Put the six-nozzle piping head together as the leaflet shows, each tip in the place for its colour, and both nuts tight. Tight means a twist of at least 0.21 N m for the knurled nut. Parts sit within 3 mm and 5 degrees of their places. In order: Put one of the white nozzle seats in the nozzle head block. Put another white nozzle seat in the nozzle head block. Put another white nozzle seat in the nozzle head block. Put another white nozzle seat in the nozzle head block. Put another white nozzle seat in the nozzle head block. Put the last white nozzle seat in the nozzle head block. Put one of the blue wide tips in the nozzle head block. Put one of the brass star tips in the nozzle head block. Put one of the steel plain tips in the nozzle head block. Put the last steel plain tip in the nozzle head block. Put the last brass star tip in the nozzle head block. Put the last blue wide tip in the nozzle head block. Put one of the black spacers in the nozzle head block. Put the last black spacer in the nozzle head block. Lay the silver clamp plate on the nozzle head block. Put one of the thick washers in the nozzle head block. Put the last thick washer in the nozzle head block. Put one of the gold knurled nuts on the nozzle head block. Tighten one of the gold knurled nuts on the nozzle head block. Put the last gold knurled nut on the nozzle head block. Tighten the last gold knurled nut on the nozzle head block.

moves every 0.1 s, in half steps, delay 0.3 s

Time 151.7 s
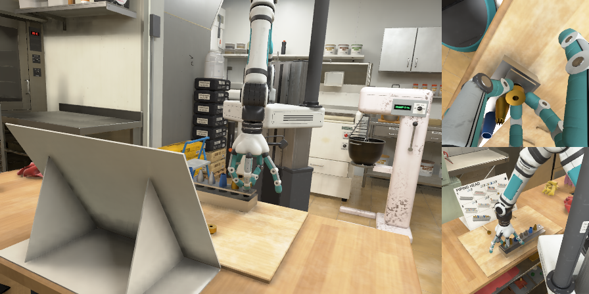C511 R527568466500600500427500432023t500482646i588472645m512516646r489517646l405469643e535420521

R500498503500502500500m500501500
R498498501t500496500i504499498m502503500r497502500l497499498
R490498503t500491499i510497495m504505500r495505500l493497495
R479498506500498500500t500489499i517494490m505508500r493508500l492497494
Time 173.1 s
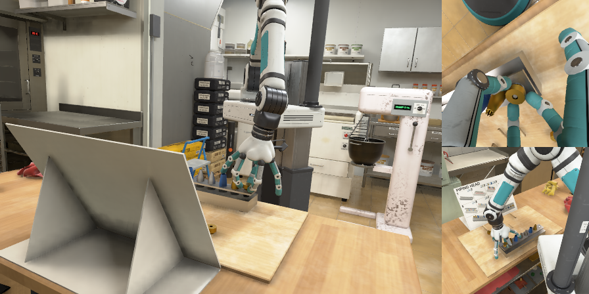C511 R527569466482597513471507405031t500477645i589471645m516517645r484517645l411471645e540424516

R500500503500464500500t500504500m497497500r503497500
R500498503t500505500m497496500r503496500
Rt500501500m497496500r503496500
Rt500505498m497496498r503497498
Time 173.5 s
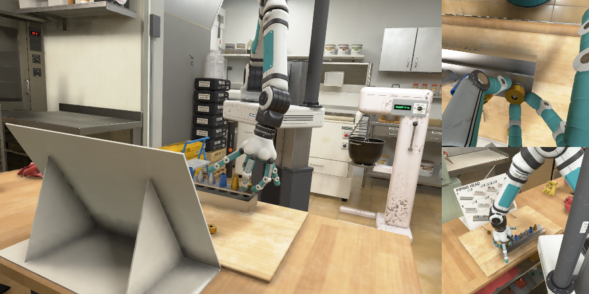C511 R527570466477597501528508404028t500478646i611464631m514518647r487518646l389464631e542421519

Rt500515491i496501503m492489492r508490492l503501503
Rt500524485i494502505m487483487r512483487l506502505
Rt500525483i494502505m487482486r513482486l506502505
R500496503497504500500i494502505l506502505
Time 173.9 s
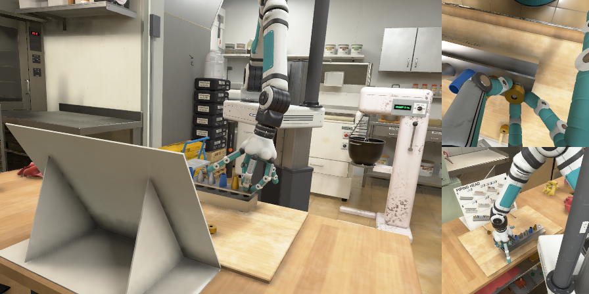C511 R527570466477597500533508406024t500480647i612463629m512516647r488516647l387463629e542421519

R501496502497518500500i494502505l506502505
R500496500500532500500i494502504l506502505
R500496500500538500500t500523485i494502504r511481487l506502504
R498496501500540500500i494502504
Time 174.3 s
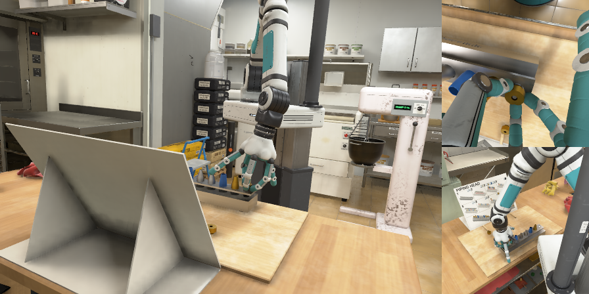C511 R527570466478597500530507405021t500482646i605466636m511515646r490516646l394466635e542421519

R498496501500538500500t500521487i494502504m487487490r507481489
R498496501500536500500t500517490i493502504m488491492r504483491l505502503
R498496501500536500500t500519488m485490490r504481490l505502503
R498496501500536500500t500522486i496502502m484488489r505479488l505502503
